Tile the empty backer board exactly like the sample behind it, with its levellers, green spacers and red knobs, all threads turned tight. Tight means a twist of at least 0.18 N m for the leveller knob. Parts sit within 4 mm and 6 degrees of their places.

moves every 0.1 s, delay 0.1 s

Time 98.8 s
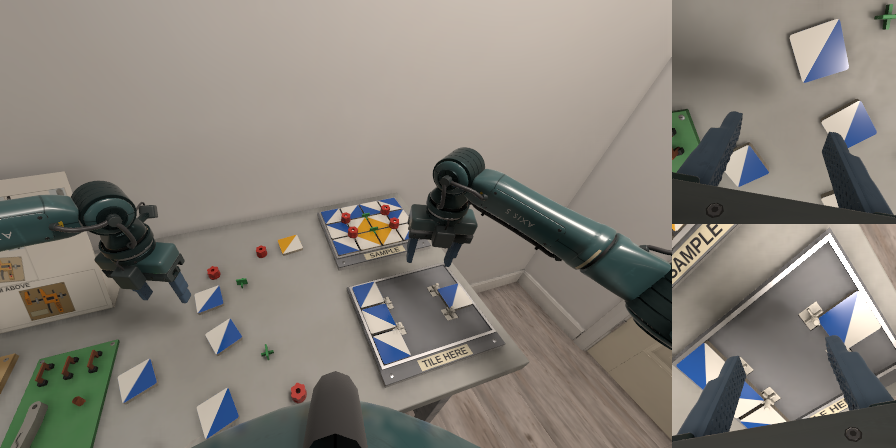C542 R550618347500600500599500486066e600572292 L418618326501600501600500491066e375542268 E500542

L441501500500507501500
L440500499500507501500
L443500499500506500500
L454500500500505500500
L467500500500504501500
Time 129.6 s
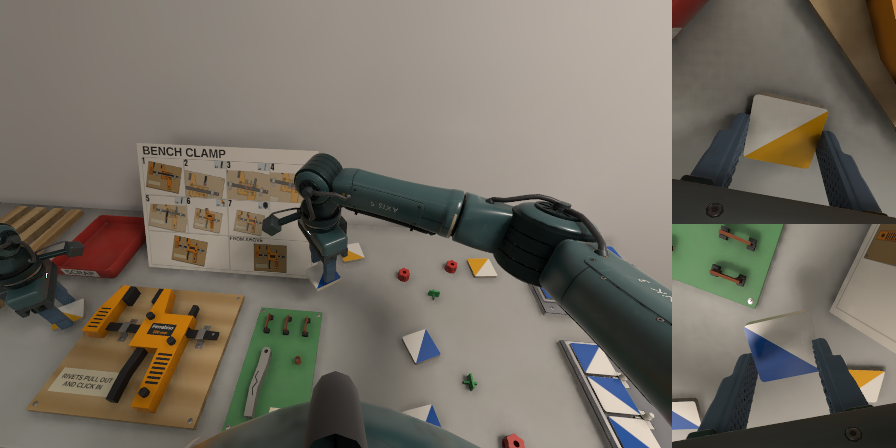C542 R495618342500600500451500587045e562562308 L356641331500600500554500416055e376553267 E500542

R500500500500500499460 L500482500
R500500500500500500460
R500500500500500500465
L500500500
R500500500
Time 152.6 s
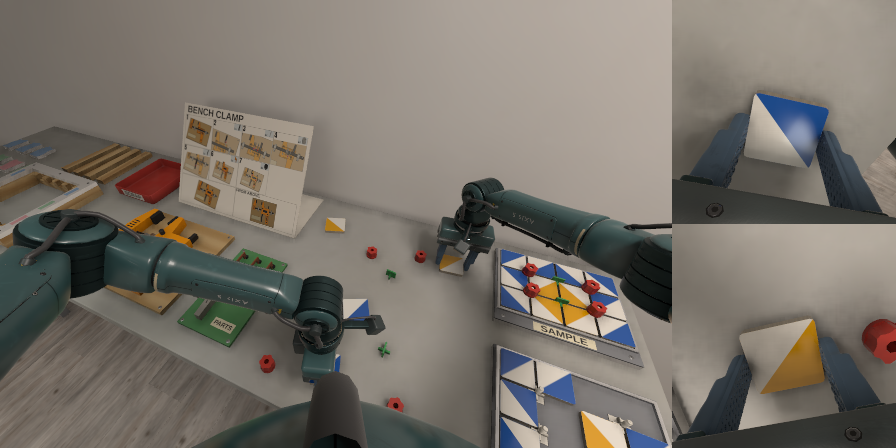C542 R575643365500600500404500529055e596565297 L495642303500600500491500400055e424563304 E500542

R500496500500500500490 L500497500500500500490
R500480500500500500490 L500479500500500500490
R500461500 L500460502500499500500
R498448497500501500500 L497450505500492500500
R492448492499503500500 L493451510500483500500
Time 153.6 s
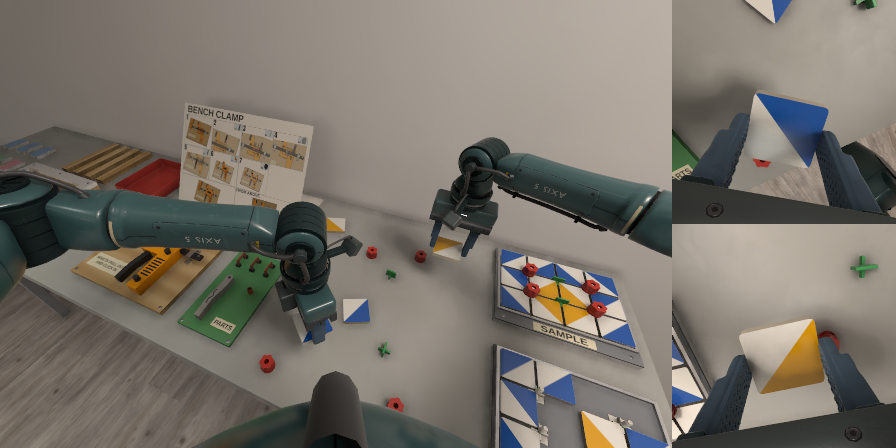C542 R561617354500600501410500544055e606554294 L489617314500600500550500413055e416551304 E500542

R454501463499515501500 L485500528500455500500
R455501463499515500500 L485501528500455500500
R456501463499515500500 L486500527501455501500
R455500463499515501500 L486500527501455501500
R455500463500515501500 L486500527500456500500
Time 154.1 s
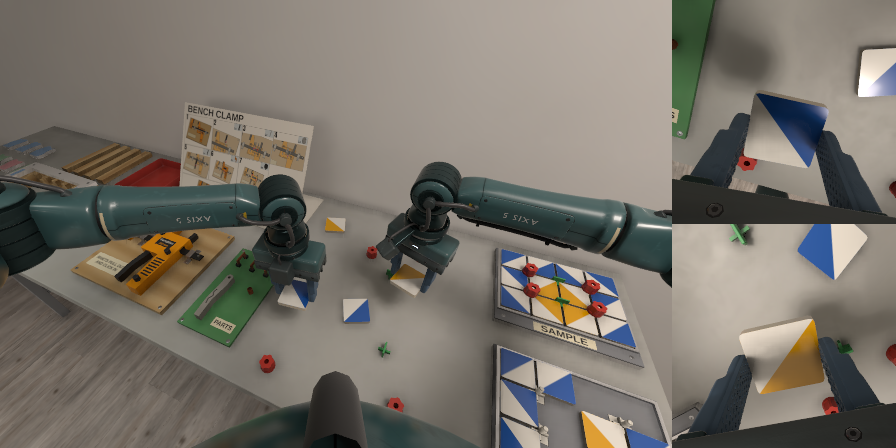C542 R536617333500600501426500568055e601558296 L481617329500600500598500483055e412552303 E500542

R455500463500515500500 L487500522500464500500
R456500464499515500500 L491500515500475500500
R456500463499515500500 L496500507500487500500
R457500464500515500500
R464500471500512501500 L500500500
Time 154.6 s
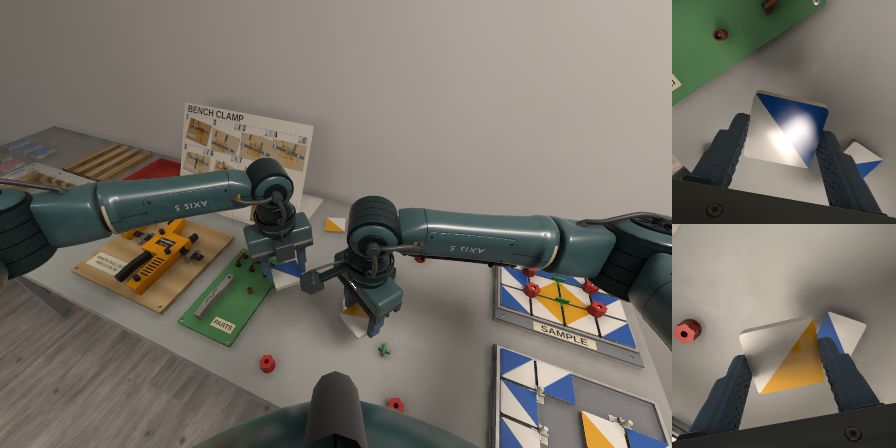C542 R510617312500600500448500586055e585563303 L476617340500600500592500540055e411553302 E500542

R475500479500509501500
R488500489
R496500497
hold
hold
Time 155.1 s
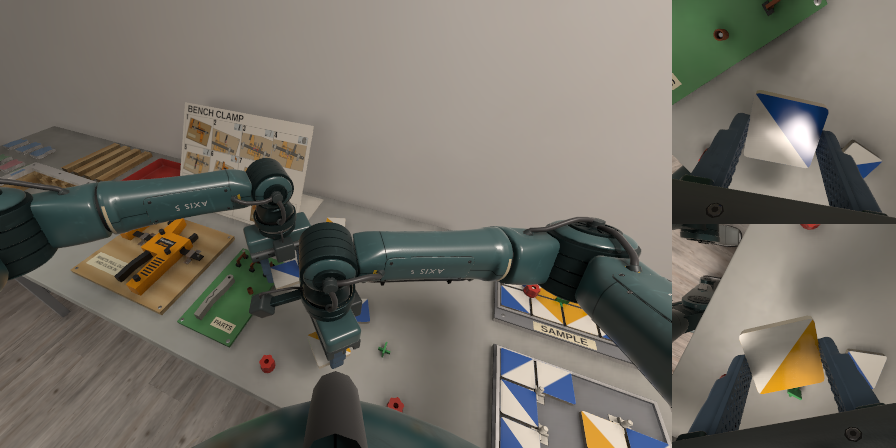C542 R499617303499600501460499592055e574567305 L476617340500600500592500540055e412553302 E500542

B500500499
B500498494
B500496484
R501499500 B500493473
B500490462
B499487452
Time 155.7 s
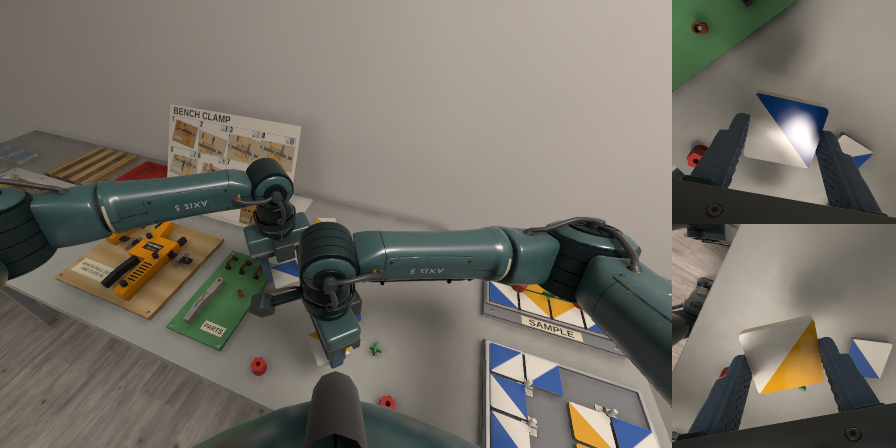C542 R499617303499600501460499592055e574567305 L476617340501600500592500540055e412553302 E500542

B499485444
B499483437
B499482431
B499481427
B499480424
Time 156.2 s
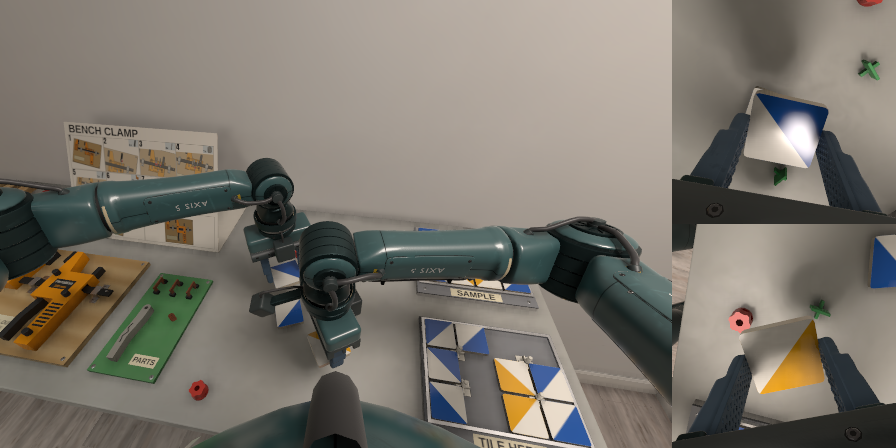C542 R499617303499600501460499592055e574567305 L476617340500600500592500540055e412553302 E500542

B498480423
B498480424
B499481427
B499482431
B499483437
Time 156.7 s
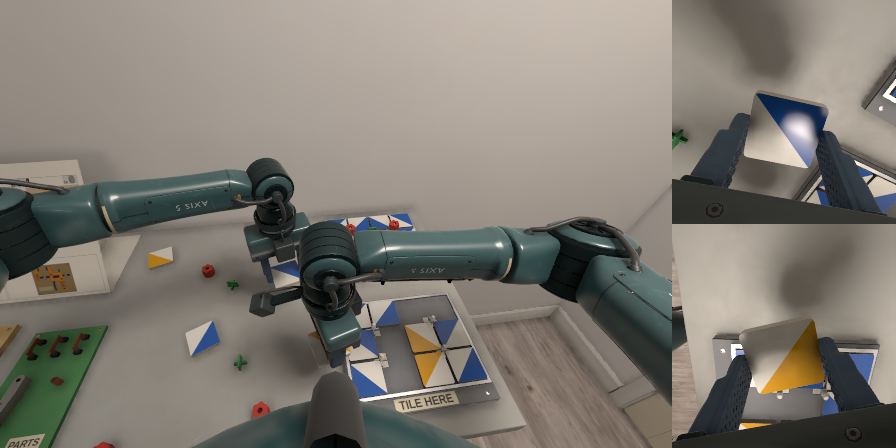C542 R499617303499600501460499592055e574567305 L476617340500600500592500540055e412553302 E500542

B499485444
B499488453
B500490462
B500493472
B500496484
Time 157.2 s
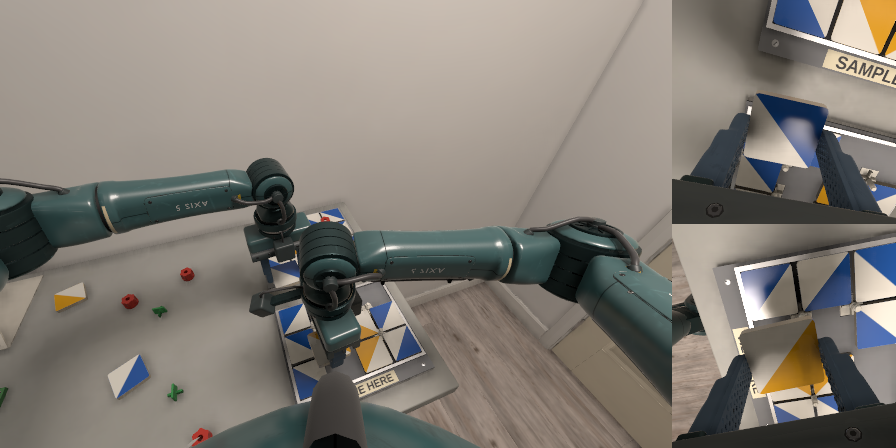C542 R499617303499600501460499592055e574567305 L476617340500600500592500540055e412553302 E500542

hold
hold
hold
hold
hold
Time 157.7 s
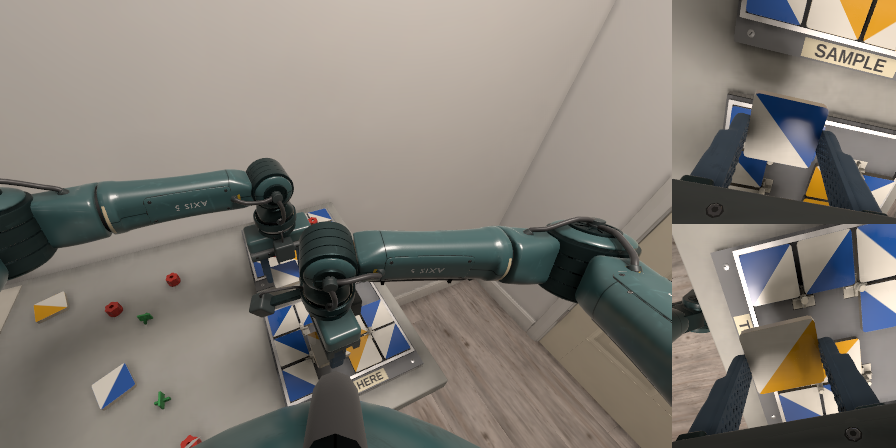C542 R499617303499600501460499592055e574567305 L476617340500600500592500540055e412553302 E500542

R503515500
R505529500499501499500
R504528501
R502521501500501500500
R501513500
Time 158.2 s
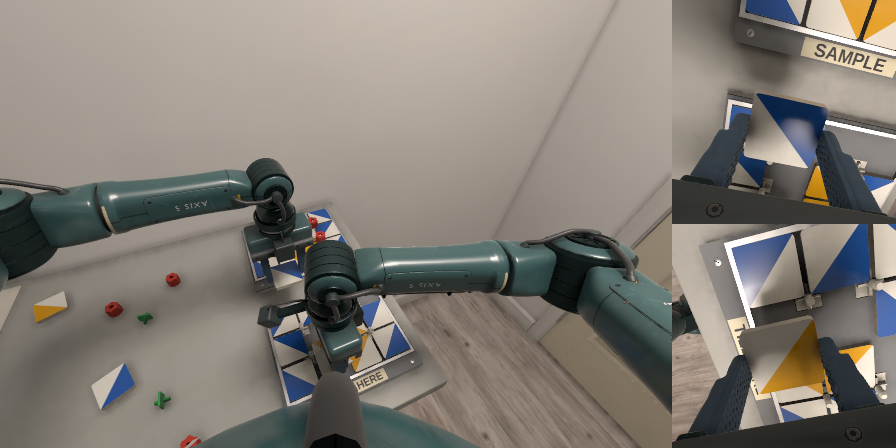C542 R500626303500600500461500592055e575570303 L475617340500600500592500540055e411553302 E500542

R500507500
hold
hold
hold
hold
R500507499
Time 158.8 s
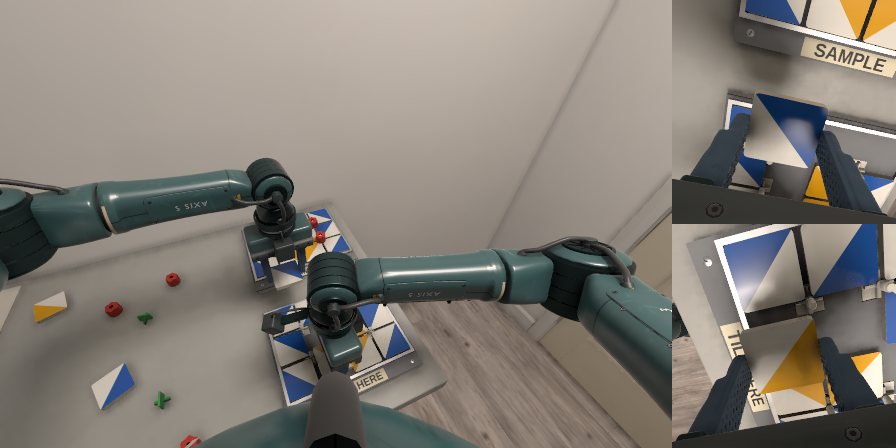C542 R500630303500600500462500592055e575572302 L476617340500600500592500540055e412553302 E500542

R500514499
R499516499
R499513500
R500509500
R500507500
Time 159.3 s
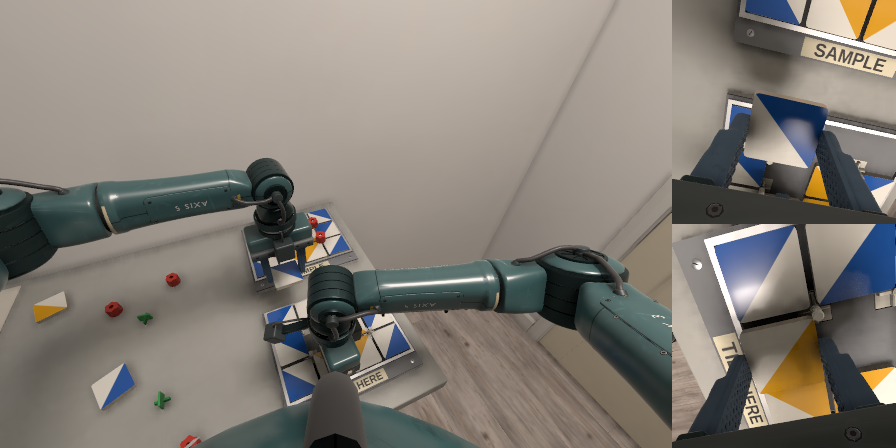C542 R500637303500600500461500592055e575575301 L476617340500600500592500540055e412553302 E500542

R500505500
R500503500
R500502500
hold
hold
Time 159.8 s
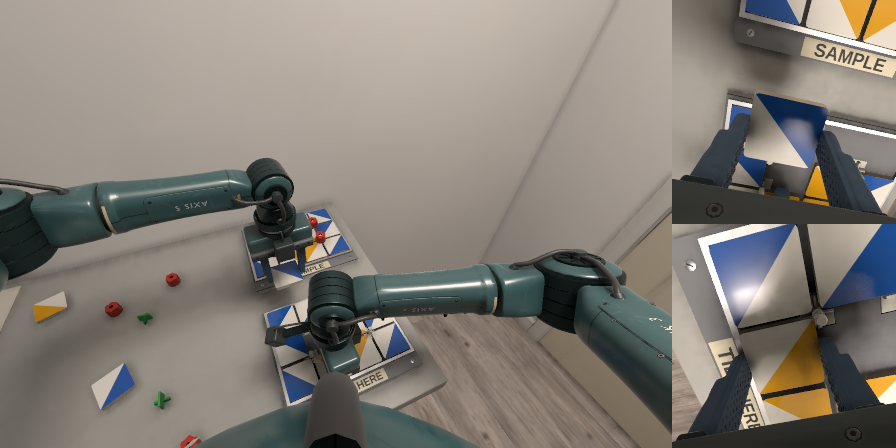C542 R500639303500600500462500592055e575576301 L476617340500600500592500540055e412553302 E500542

R500500500500500501511 L520501502
L542503504
L555504504
R501496500 L558504505
R500479500 L560506505501501500500
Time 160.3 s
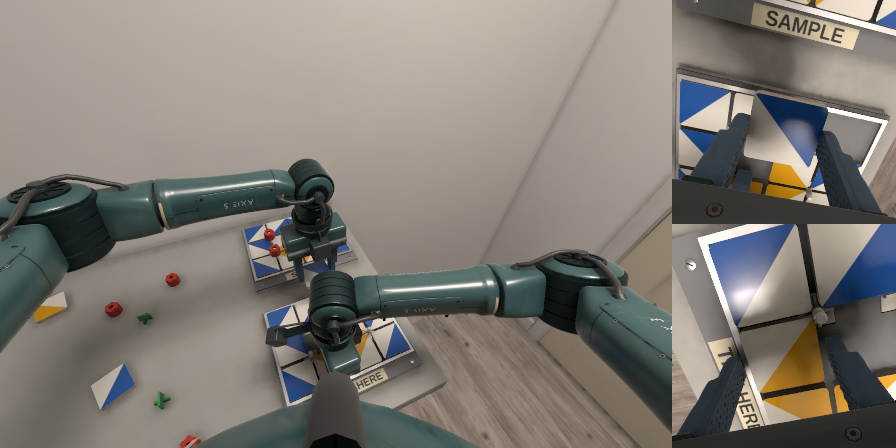C542 R500639303499600500462500592066e575576301 L494619341500600499592500540055e425555307 E500542

R501460499500499499500 L557509504
R507452493500492499500 L540517503
R513454487500484500500 L520523501
R516472484500480500500 L507519501
R516491484500479500500 L502510501
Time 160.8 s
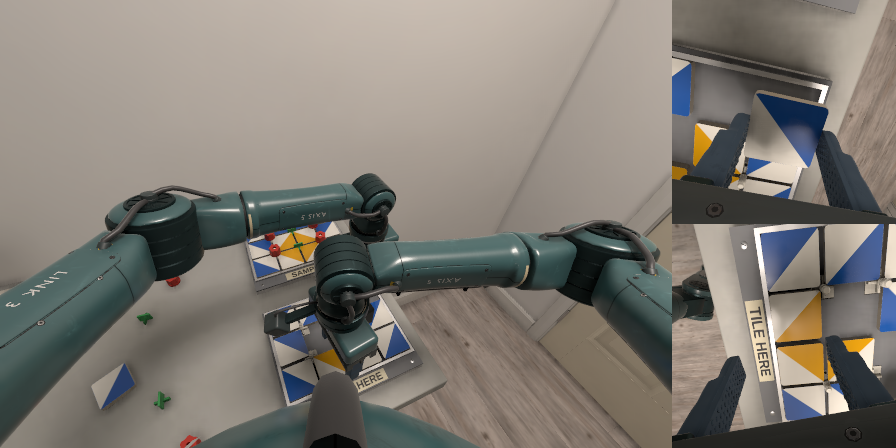C542 R504618299499600501447499585066e578567304 L515627343500600500592500539055e450559308 E500542

R511500490499487499500 L500504500
R504501496 L499501500
hold
R499500500500500500500
hold
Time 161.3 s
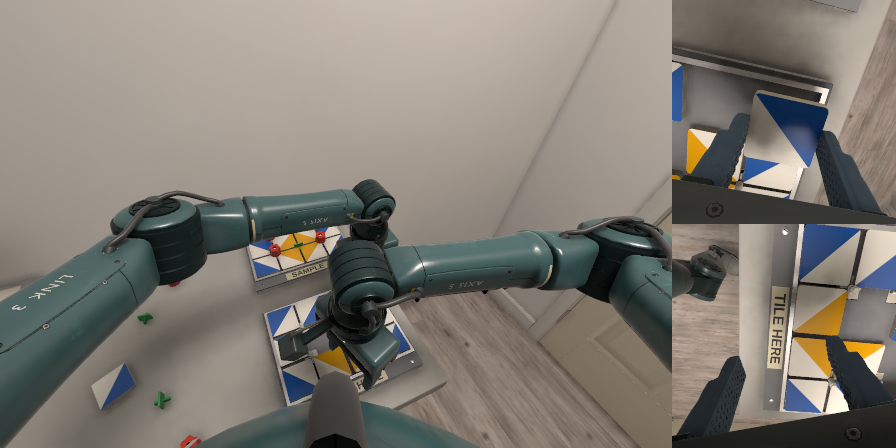C542 R508617295500600500434500575066e582565304 L515629343500600500592500539055e451561307 E500542

hold
L500507500
L501514499500499500500
L501516499
L500513500
L500509500
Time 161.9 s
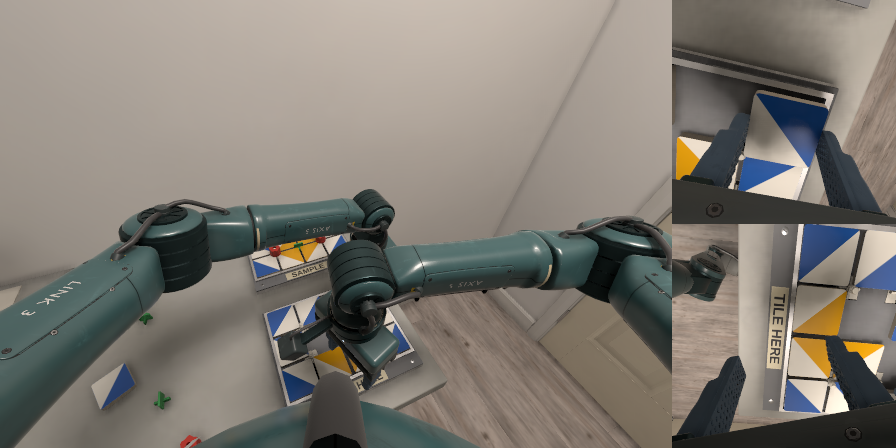C542 R508617295500600500434500576066e582565304 L515635343500600500592500540055e452563307 E500542

L500507500
L500506500
L500504500
hold
hold
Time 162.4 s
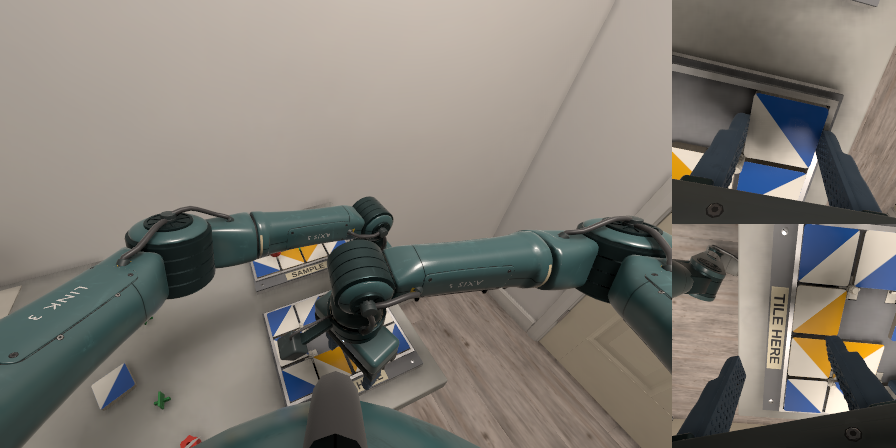C542 R508617295500600500434500576066e582565304 L516638343500600500592500540055e453565306 E500542

L500500500500500500511
hold
hold
L500497500
L500481500
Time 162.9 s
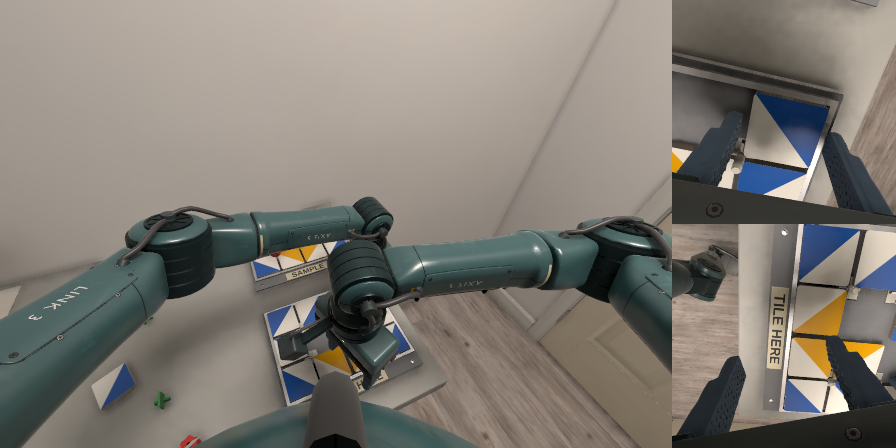C542 R508617295500600500434500576066e582565304 L516638343500600500592500540066e453565306 E500542

L498463501500501500500
L490456503499504500500
L479458505499509500500
L464475510500517500500
R497500502 L452491513500523500500
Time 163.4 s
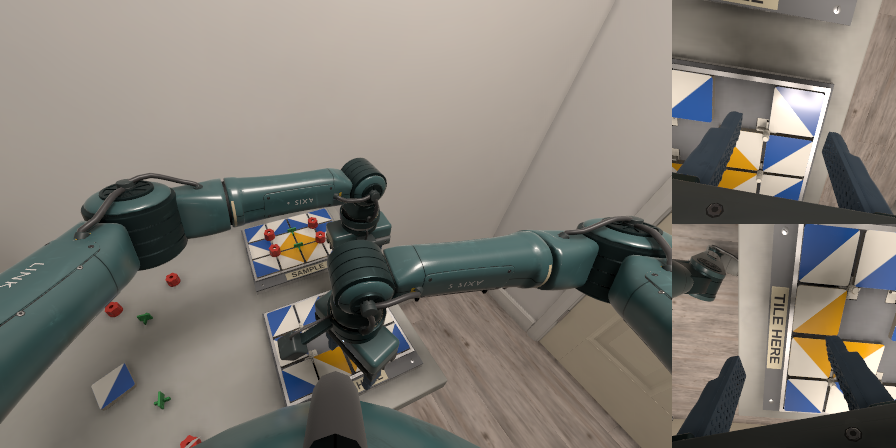C542 R508617295500600500434500576066e582565304 L509618345500600500596500529066e446556309 E500542

R482500511 L447499514499525500500
R465500521 L445501514499525500500
R454500527 L445501514500525500500
R449500529 L445501514500526500500
R448500530 L446500514500526500500
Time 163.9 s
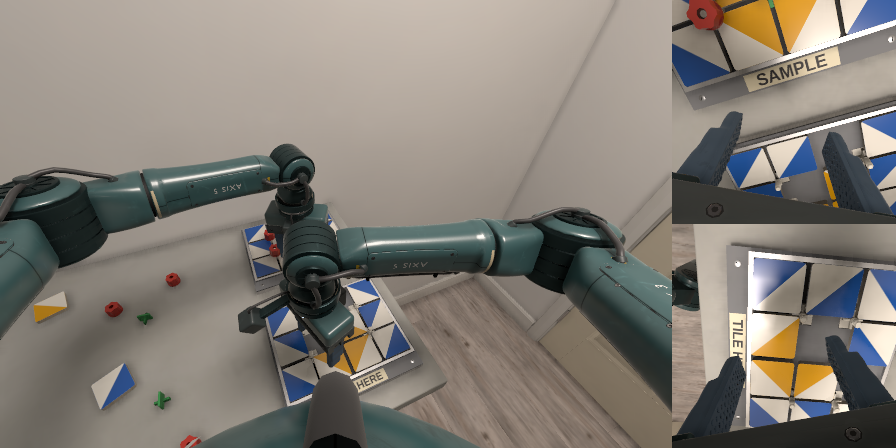C542 R492617305500600500435501576066e569564307 L479617352500600500598500483066e424553306 E500542

R449500530 L446500514500526500500
R458500525 L446500514500526500500
R471500517 L446500514500525500500
R485500509 L447500514500525500500
L449500513500525500500
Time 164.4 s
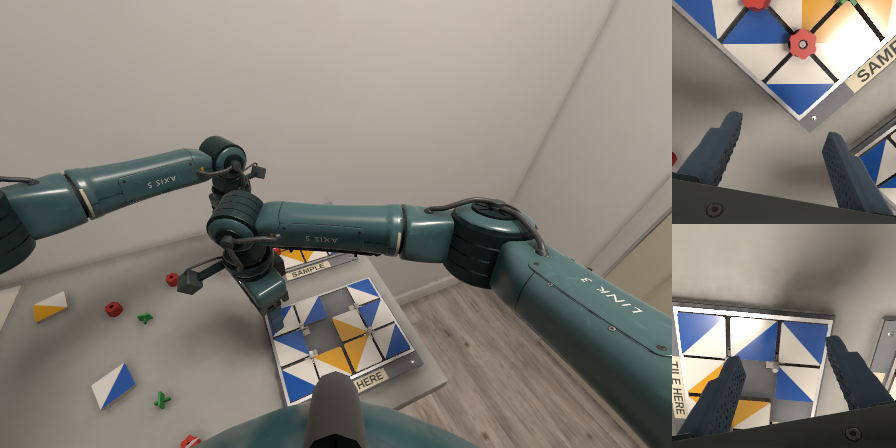C542 R470618318501600499434501575066e545561307 L449617360501600500579499438066e407552300 E500542

L458500510500521501500
L471500507500514501500
L485500504500507500500
hold
hold
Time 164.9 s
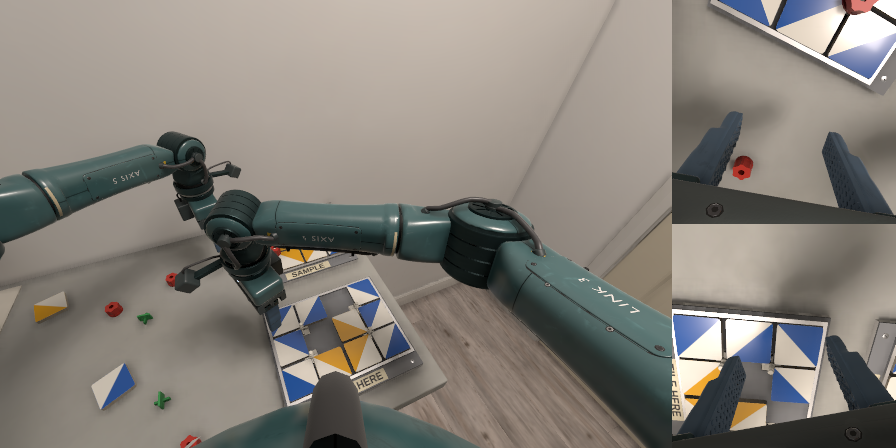C542 R470618318500600500434500575066e544561307 L432617364500600500559499419066e402551297 E500542

hold
B500501500
B499504501
B497509502
L499500500 B495514503
B494518504
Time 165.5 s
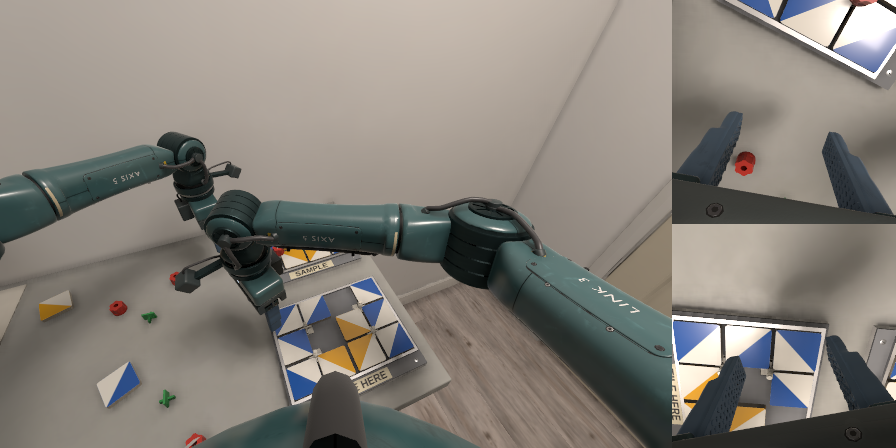C542 R469618318500600500434500576066e544561307 L432617364500600500559500419066e402551297 E500542

B493522505
B492526505
B492529506
B491531506
B489533507
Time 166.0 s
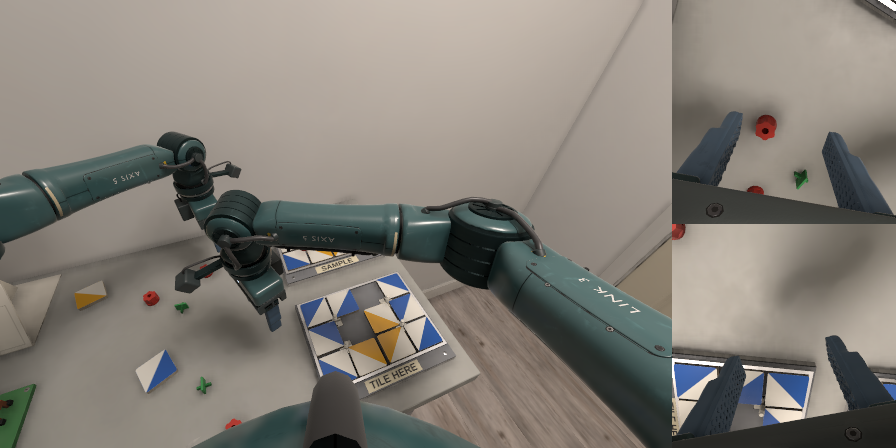C542 R470618318500600500434500576066e546561307 L432617364500600500559500419066e404551298 E500542

B489534507
B489536508
B489537508
B488536508
B489535507
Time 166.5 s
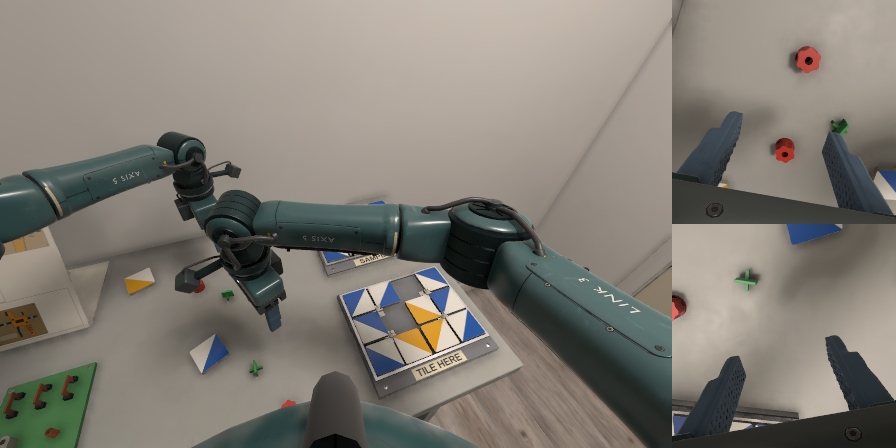C542 R470618318500600500434500576066e546561307 L432617364500600500559500419066e404551298 E500542

B489534507
B490533507
B491530506
B492527505
B493523505
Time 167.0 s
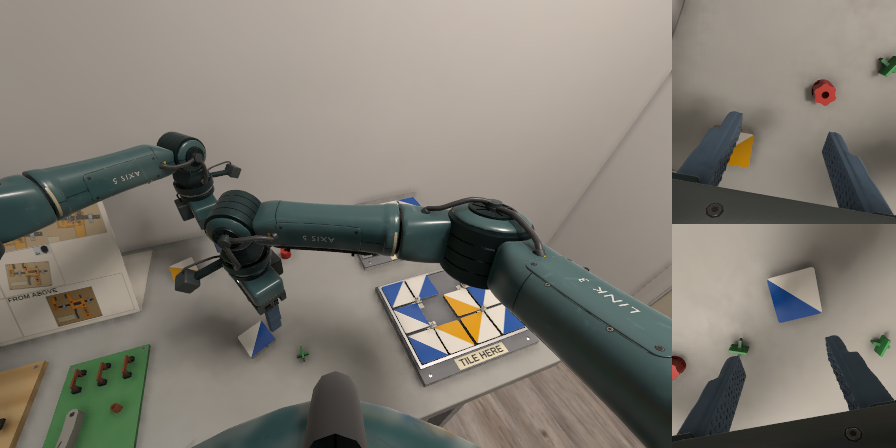C542 R470618318500600500434500576066e546561307 L433617364500600500559500419066e404551298 E500542

B494520504
B495516503
B496512503
B497507502
hold
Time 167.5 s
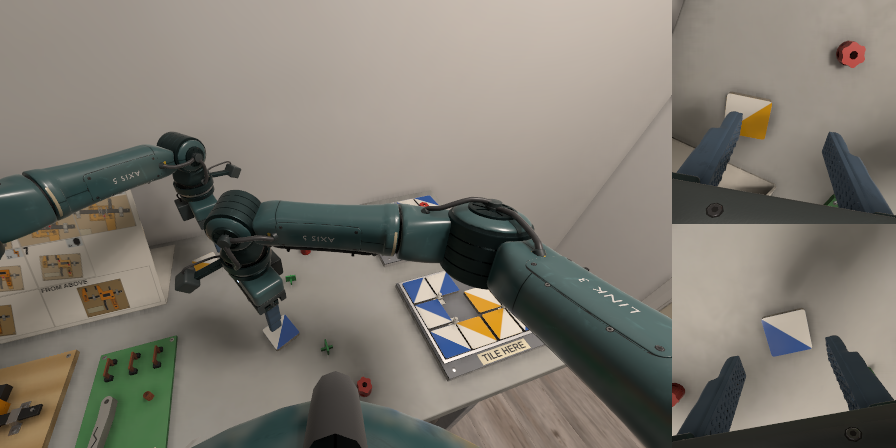C542 R470618318500600500434500576066e544561307 L433617364500600500559500419066e402551297 E500542

hold
hold
hold
hold
hold
